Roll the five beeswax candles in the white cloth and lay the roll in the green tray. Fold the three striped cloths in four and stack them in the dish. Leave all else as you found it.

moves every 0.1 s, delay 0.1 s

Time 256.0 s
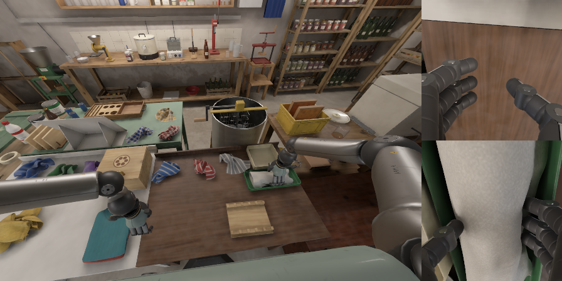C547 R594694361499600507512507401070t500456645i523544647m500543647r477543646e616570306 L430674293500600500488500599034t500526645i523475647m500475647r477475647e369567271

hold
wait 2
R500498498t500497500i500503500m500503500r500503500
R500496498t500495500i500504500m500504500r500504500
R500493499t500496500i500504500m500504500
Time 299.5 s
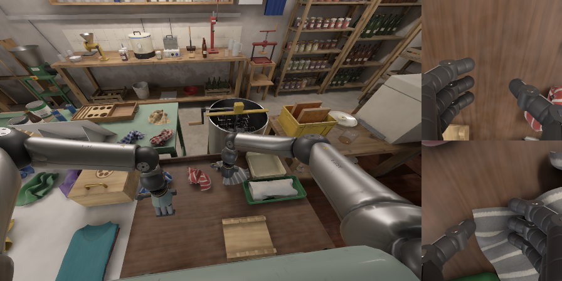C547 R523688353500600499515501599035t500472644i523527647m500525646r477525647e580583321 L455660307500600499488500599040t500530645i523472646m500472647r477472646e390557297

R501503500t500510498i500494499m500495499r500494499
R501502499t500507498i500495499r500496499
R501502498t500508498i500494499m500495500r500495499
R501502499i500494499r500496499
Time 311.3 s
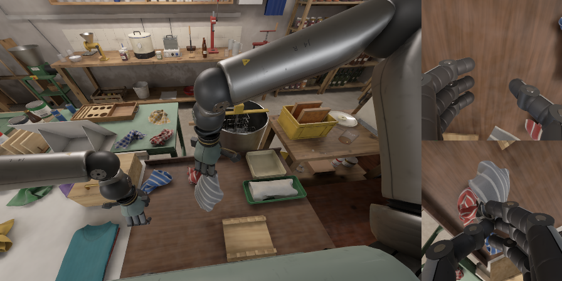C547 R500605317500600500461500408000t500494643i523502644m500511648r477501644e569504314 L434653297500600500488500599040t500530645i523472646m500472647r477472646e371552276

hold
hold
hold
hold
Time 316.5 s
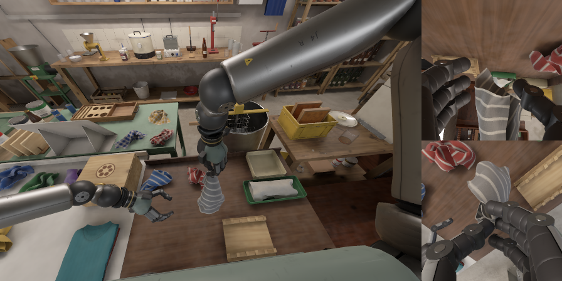C547 R502605318500600500587500450000t500494643i523502644m500511648r477501644e569498309 L454661306575566508489500599050t500534644i523467646m500467647r477467646e361566253

hold
R501500499 L501499499500500500500
hold
hold
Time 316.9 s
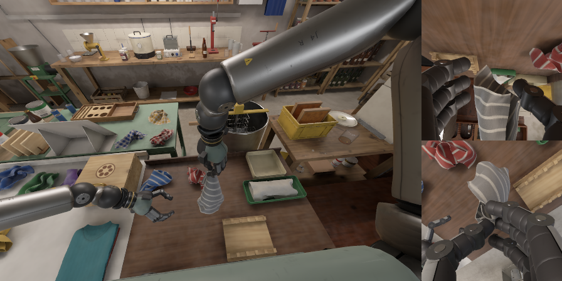C547 R502605318500600500588500453000t500494643i523502644m500511648r477501644e569498309 L455661306576564509488500599050t500534644i523467646m500467647r477467646e362566253

hold
hold
hold
hold
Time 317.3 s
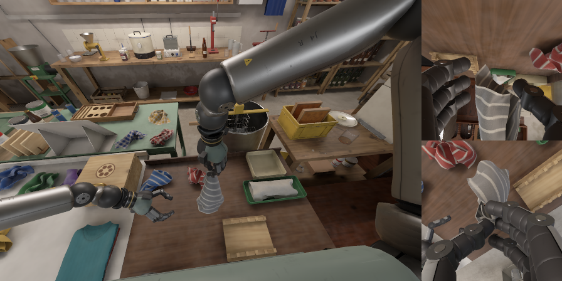C547 R502605318500600500588500453000t500494643i523502644m500511648r477501644e569498309 L455661306576564509488500599050t500534644i523467646m500467647r477467646e361566253

hold
hold
hold
hold
hold
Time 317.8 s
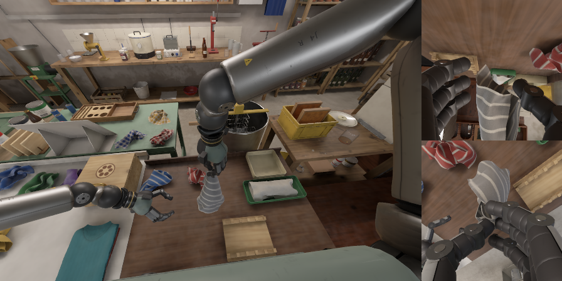C547 R502605318500600500588500453000t500494643i523502644m500511648r477501644e569498309 L455661306576564509488500599050t500534644i523467646m500467647r477467646e361566253

hold
hold
hold
hold
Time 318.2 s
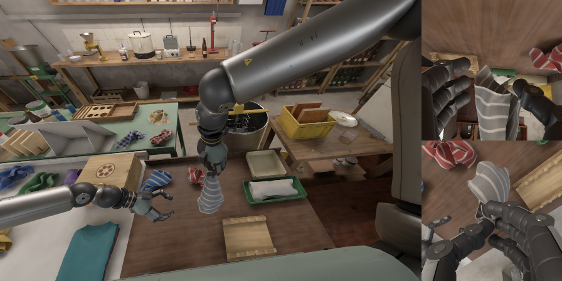C547 R502605318500600500588500453000t500494643i523502644m500511648r477501644e569498309 L455661306576564509488500599050t500534644i523467646m500467647r477467646e361566253

hold
hold
hold
L503499501500500499500t500499500i500501500m500502500r500501500
L505498504500500498500t500496500i500505500m500505500r500505500
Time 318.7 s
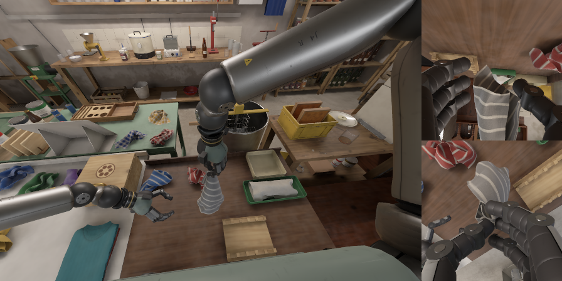C547 R502605318500600500588500453000t500494643i523502644m500511648r477501644e569498309 L455661306577564509488500599049t500534644i523468646m500467647r477467646e362566254

R501499499 L507496507501500496500
L508495510501500495500t500496500i500505500m500505500
L509495511501500494500t500496500i500505500m500505500r500505500
L511494513501500493500t500496500i500504500m500505500
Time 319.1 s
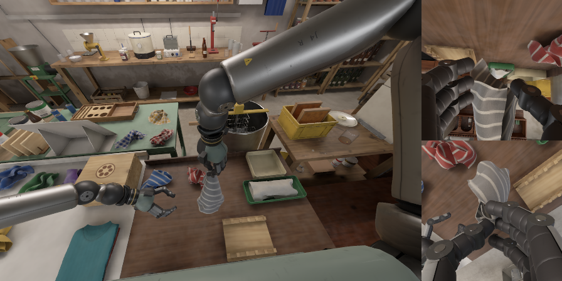C547 R502605318500600500588500453000t500494643i523502644m500511648r477501644e569498309 L458660311581558510488500599040t500530645i523473646m500473647r477472646e363568256

L511494514501500493500t500496500m500503500r500504500
L512494514501500493500t500499500i500501500m500501500r500501500
L512494513501499493500t500495499i500502499m500502499r500502499
L511494514501499492500t500498500i500501500m500501500r500501500
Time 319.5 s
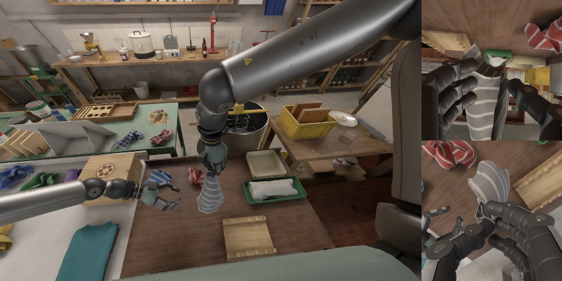C547 R502605318500600500588500453000t500494643i523502644m500511648r477501644e569498309 L463657317587549510488500599034t500527644i523476646m500476647r477476646e365571260

L511494513501500492500t500497500i500501500m500502500
L512494513501500493500t500500501i500500501m500500501r500500501
L514495512501500493500t500499500m500501500
L516496510501500494500t500500501m500499500
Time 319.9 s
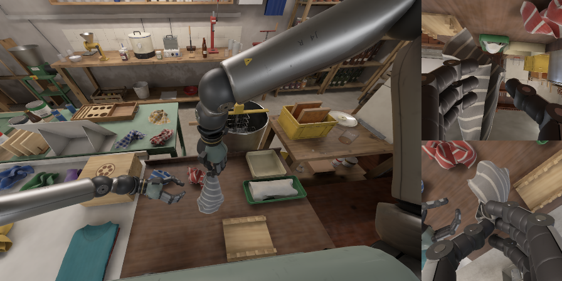C547 R502605318500600500588500453000t500494643i523502644m500511648r477501644e569498309 L468655323592538511488500599031t500525645i523476647m500477647r477476647e368576264

L517496507501499495500
L518496506501499495500
L517497503500500495500
L515497503500500496500e508506510
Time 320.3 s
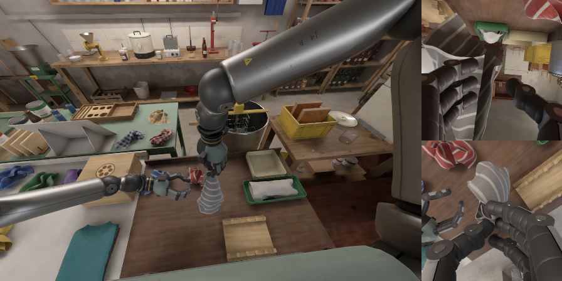C547 R502605318500600500588500453000t500494643i523502644m500511648r477501644e569498309 L475653326595531511488500599032t500525645i523476647m500476647r477476647e371580267

L511498503501500497500
L508498502
hold
hold
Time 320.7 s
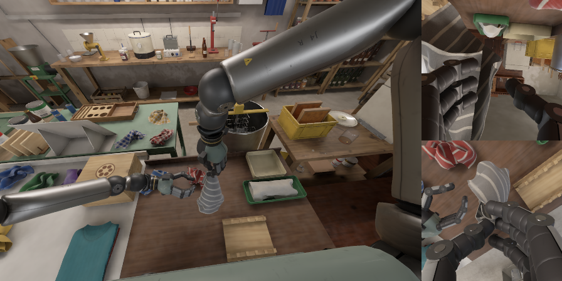C547 R502605318500600500588500453000t500494643i523502644m500511648r477501644e569498309 L478653327595528511488500599032t500525645i523476647m500476647r477476647e373581270

hold
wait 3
L502499500t500495500i500504500m500504500r500504500
L504499501t500494500i500506500m500505500r500505500
L505499502m500505500r500505500
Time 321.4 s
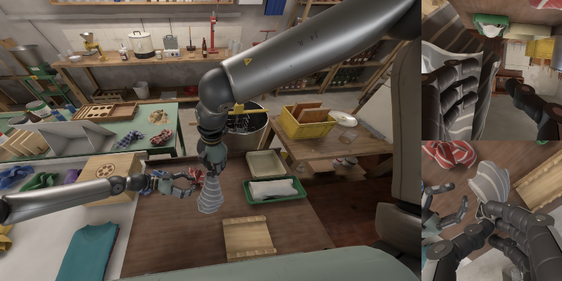C547 R502605318500600500588500453000t500494643i523502644m500511648r477501644e569498309 L479653328595528511488500599027t500523645i523479647m500478647r477478647e373581270

L506498503t500496499i500502500m500501500r500502500
L507498503t500493498i500503499m500503499r500504499
L507498504500499500500t500500499i500501500m500501500r500501500
L507498504t500501500r500501500
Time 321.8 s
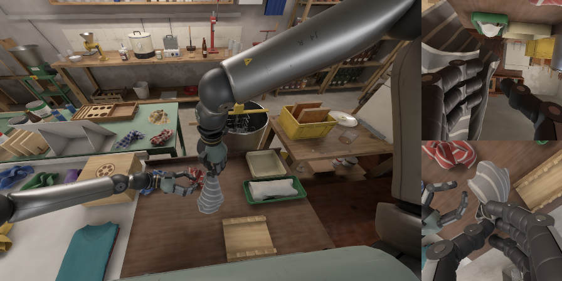C547 R502605318500600500588500453000t500494643i523502644m500511648r477501644e569498309 L481652330595528512488500599018t500517644i523482646m500481646r477482646e374582271

L508498503
L509498502500500500500
L509499502
L509500501
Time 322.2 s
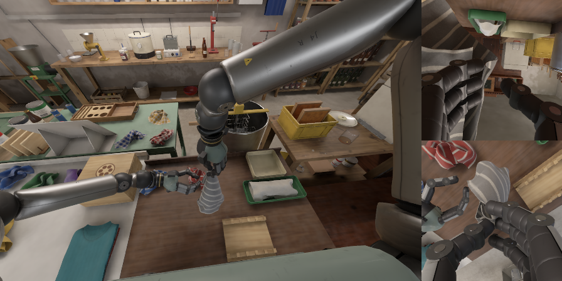C547 R502605318500600500588500453000t500494643i523502644m500511648r477501644e569498309 L484652331595528512488500599020t500519645i523482647m500481647r477482647e376583273

L509500500
L510500500
L510500500
L510500500
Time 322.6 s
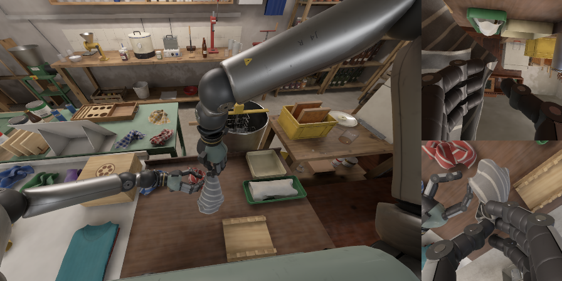C547 R502605318500600500588500453000t500494643i523502644m500511648r477501644e569498309 L488652332595528512488500599020t500520645i523482647m500481647r477482647e378584275

L509499500
L508499500
L507499499
L506500499
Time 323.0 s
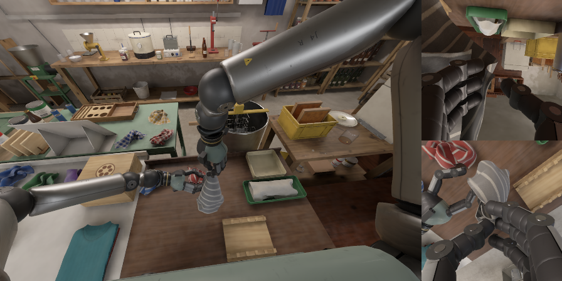C547 R502605318500600500588500453000t500494643i523502644m500511648r477501644e568498309 L491652332595528512488500599020t500520645i523482647m500481647r477482647e379585276

L504500500
L502499500
hold
L501499499
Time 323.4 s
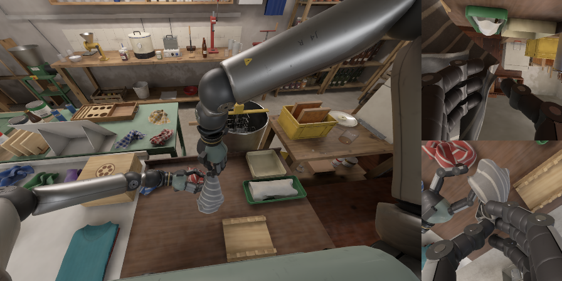C547 R502605318500600500588500453000t500494643i523502644m500511648r477501644e568498309 L492653332595528512488500599020t500520645i523482647m500481647r477482647e380586277

hold
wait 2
Lt500499500i500502500m500502500r500502500
Lt500496500i500505500m500505500r500505500
Li500506500r500505500
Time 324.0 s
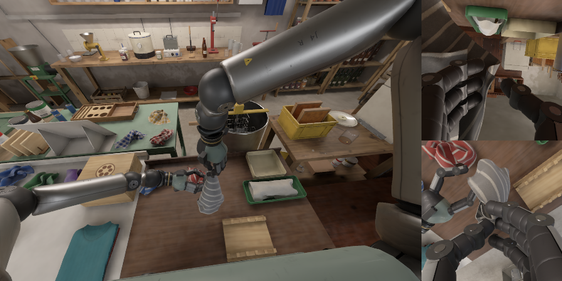C547 R502605318500600500588500453000t500494643i523502644m500511648r477501644e568498309 L492653332595528512488500599018t500519645i523484647m500483647r477483647e380586277

Lt500496500i500506500m500505500r500505500
Lt500496500i500506500m500505500r500505500
Lt500496500i500506500m500505500r500505500
Lt500496500i500506500m500505500r500505500
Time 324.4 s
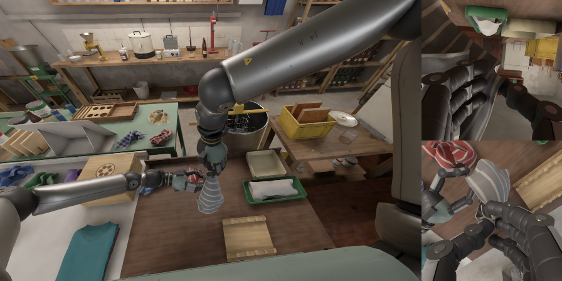C547 R502605318500600500588500453000t500494643i523502644m500511648r477501644e569498309 L492653332595528512488500599008t500514645i523490647m500489647r477489647e380586277

Lt500496500i500506500m500505500r500505500
Lt500496501i500506500m500505500r500505500
Lt500496501i500506500m500505500r500506500
Lt500495500m500506500r500506500
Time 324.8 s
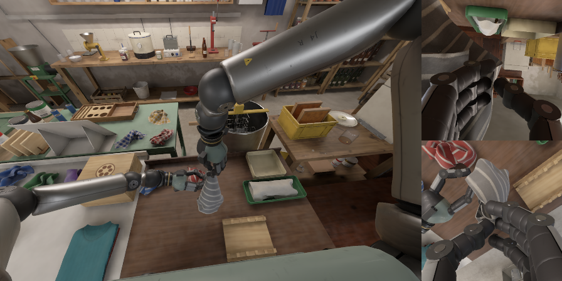C547 R502605318500600500588500453000t500494643i523502644m500511648r477501644e569498309 L492653332595528512488500599001t500511646i523497647m500492648r477494647e380586277

Lt500494499m500507499r500506499
Lt500495499m500508498
Lt500493497i500503499m500506497
Lt500488495i500505498m500509496r500504498
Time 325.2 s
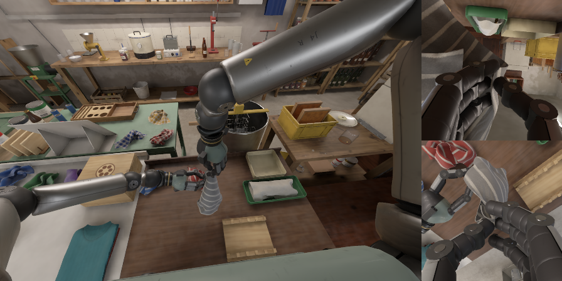C547 R502605318500600500588500453000t500494643i523502644m500511648r477501644e569498309 L492653332595528512488500599001t500511647i523500647m500493649r477499647e380586277

Lt500485493i500506497m500510495r500505497
hold
Lr500504498
hold
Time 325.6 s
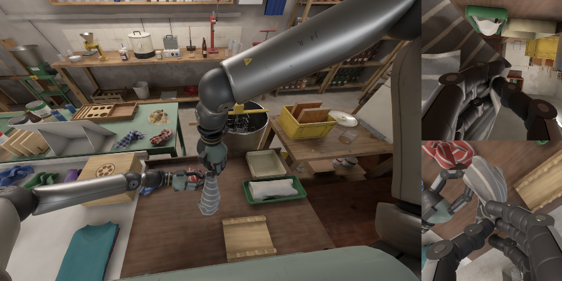C547 R502605318500600500588500453000t500494643i523502644m500511648r477501644e568498309 L492652332595528512488500599001t500509646i523505644m500491648r477501645e380586277

hold
hold
hold
hold
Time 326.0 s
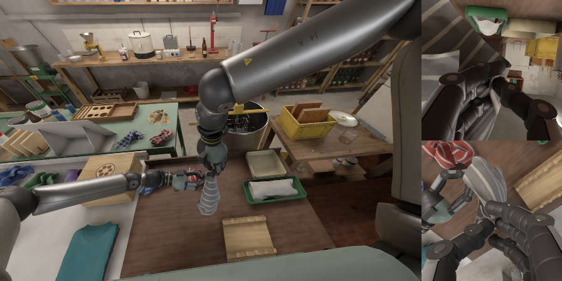C547 R502605318500600500588500453000t500494643i523502644m500511648r477501644e568498309 L492653332595528512488500599001t500509646i523505644m500491648r477501645e380586277

hold
hold
hold
hold
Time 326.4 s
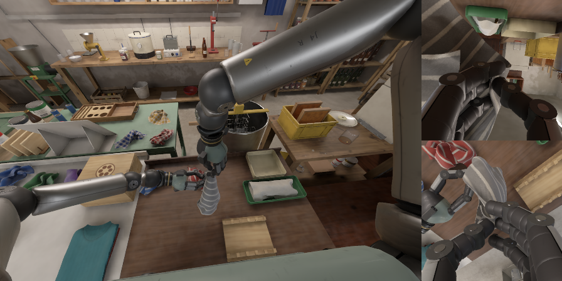C547 R502605318500600500588500453000t500494643i523502644m500511648r477501644e568498309 L492653332595528512488500599001t500509646i523505644m500491648r477501645e380586277

hold
hold
R501500499500498500500 L497499499500500502500
R501501499500497500500 L493499498500500504500
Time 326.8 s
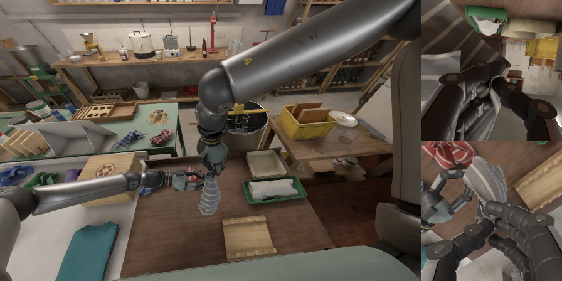C547 R502605318500600500589500454000t500494643i523502644m500511648r477501644e568498309 L492652332595529512487500599001t500509646i523505644m500491648r477501645e379585277

R500502500500495500500 L489499498499500506500
R499503501500493500500 L485499498499500508500
R499504501500492501500 L481498498499500510500
R499505501500491501500 L479498497499501512500
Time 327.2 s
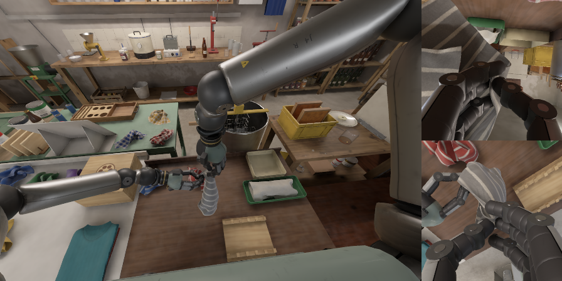C547 R501607319500600499593500463000t500494643i523502644m500511648r477501644e568498310 L485652332591540512487500599001t500509646i523505644m500491648r477501645e376579275

R500505502500490500500 L479496496498501512500
R500505502501490500500 L479495497498500513500e492477499
R499505501501490500500 L479495496499500513500e493478499
R499505501500490500500 L479493496499501513500e494478499
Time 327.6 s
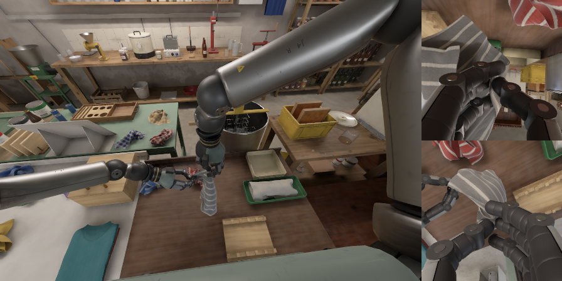C547 R500610320500600500597500477000t500494643i523502644m500511648r477501644e566499311 L475651331582556511487500599001t500509646i523505644m500491648r477501645e372569274

R499505502500490500500 L480492496498501513500
R500505502500489500500 L481491496498500513500
R500506502500489500500 L482490496499500513500
R500506502500490500500e494500501 L483488495499501513500
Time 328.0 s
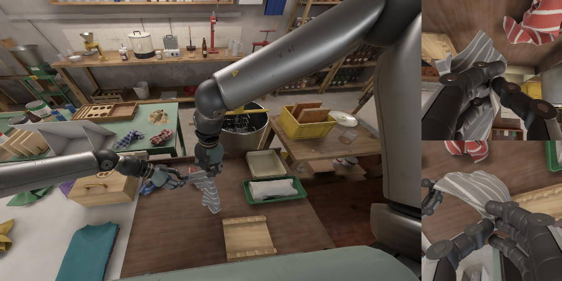C547 R499612321500600500600500494000t500494643i523502644m500511648r477501644e563500312 L465648329569571509488500599001t500509646i523505644m500491648r477501645e369561272

R500505501500490501500 L484488494498500513500
R499504501501490501500 L485488495498500514500
R500505501501490500500 L487487495498501514500
R500505502500489500500 L489486495498501513500
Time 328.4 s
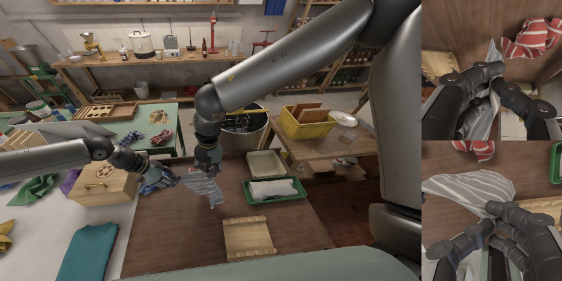C547 R498615322500600500600500509000t500494643i523502644m500511648r477501644e561501312 L458643327554584506488500599000t500509646i523505644m500491648r477501645e369553273

R499506502500489500500 L489485494499500513500
R499505502500490500500 L489485494499500513500
R500505502500490500500 L491484494498500513500
R500505501500490500500 L493484494498500513500
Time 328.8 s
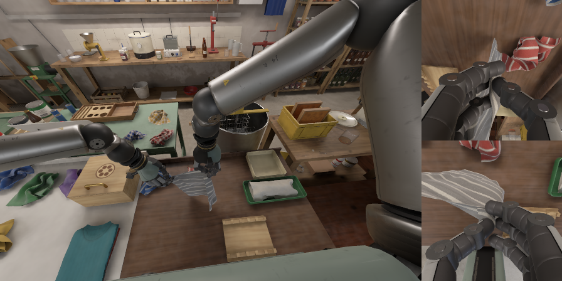C547 R497618324500600500597500525000t500494643i523502644m500511648r477501644e559502313 L453636324537593504488500599000t500509646i523505644m500491648r477501645e372546277

R500506501500490500500 L494484495499500513500e514477515
R500505502500490500500 L494483495499500513500e517477516
R500505502501490500500 L496482494498501513500
R500505502501490500500 L498483494498501513500
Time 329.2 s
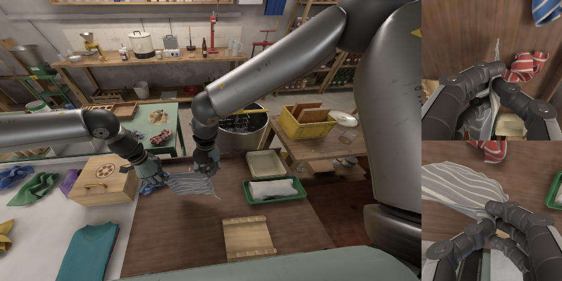C547 R496621325500600500592500540000t500494643i523502644m500511648r477501644e557503313 L450629322518598502488500599000t500509646i523505644m500491648r477501645e378537283

R500505501500490500500 L498484495499500512500
R501504501500492500500 L499487495499500510500e520479513
R501503501500494500500 L500490496499500508500e519480511
R501501500500496500500 L500492497499500506500e513484507
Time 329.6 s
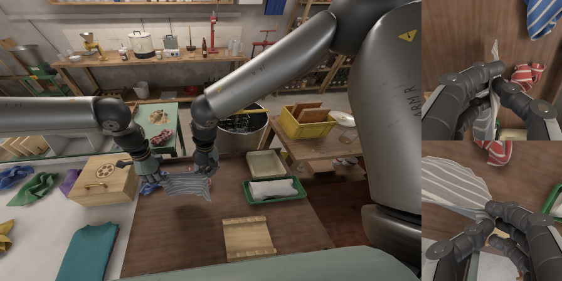C547 R496623325500600500586500552000t500494643i523502644m500511648r477501644e555504314 L448624321503600501489500599000t500509646i523505644m500491648r477501645e386528288

R502500500 Le508492504
hold
hold
hold
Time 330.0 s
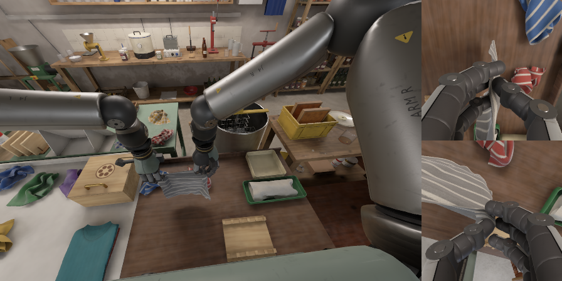C547 R496623326500600500585500553000t500494643i523502644m500511648r477501644e555504314 L448623320500600500489500599000t500509646i523505644m500491648r477501646e387525289

hold
hold
hold
hold
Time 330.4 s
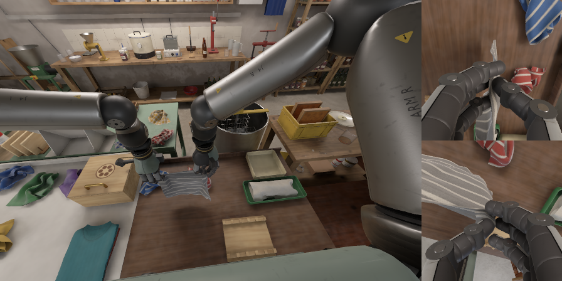C547 R496623326500600500585500553000t500494643i523502644m500511648r477501644e555504314 L448623320500600500489500599000t500509646i523505644m500491648r477501646e387525289

hold
hold
hold
R502502500501499500500 L501502500
R501506502501498500500 L501506502
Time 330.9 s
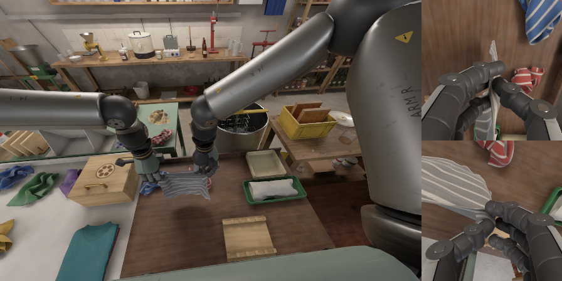C547 R495623326500600500585500553000t500494643i523502644m500511648r477501644e555504314 L448623320500600500489500599000t500509646i523505644m500491648r477501646e388526289

R501510504500497500500 L501511503500499500500
R500514504500496500500 L501514504
R500518502500496499500 L501518502
R501520499500497499500e497521511 L502521498
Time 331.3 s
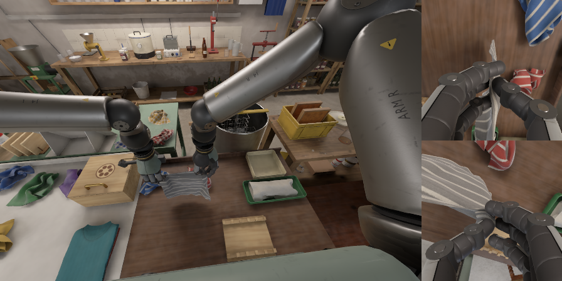C547 R495628327500600500581500558000t500494643i523502644m500511648r477501644e552508316 L448628322500600500488500599000t500509646i523505644m500491648r477501645e389529292

R501520495e500522512 L502521494
R502520491 L502520492
R503519489 L502519489
R503519487i500499500 L502519487
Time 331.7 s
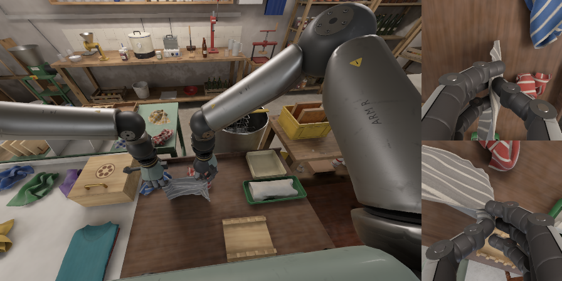C547 R495638325500600500580500560000t500494643i523502644m500511648r477501644e551516320 L449638320500600500488500599000t500509646i523505644m500491648r477501645e389535293

R502518487 L502517486
R503517486 L503516486
R503516485 L502516486
R503515484 L502515485
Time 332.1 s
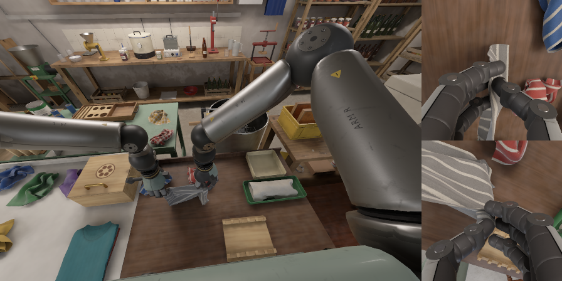C547 R496646320500600500580500559000t500494643i523501644m500511648r477501644e549521322 L450646314500600500488500599000t500509646i523505644m500491648r477501645e389540294

R503515484 L503515484
R503515485 L503515484e500509502
R503516484 L502515484e501509502
R503516484500499500500e497518505 L502515484e502511501
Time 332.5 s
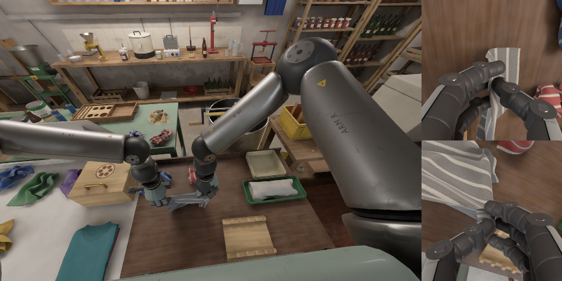C547 R497653313500600500580500559000t500494643i523501644m500511648r477501644e546527324 L450653308500600500488500599000t500509646i523505644m500491648r477501645e389545295

R503516485e502524507 L503515485e501512501
R503516485e505528507 L503515485e500512503
R503516483e504528506 L503515483e501513502
R503514483501500500500e500522504 L503514483501500500500e501513502
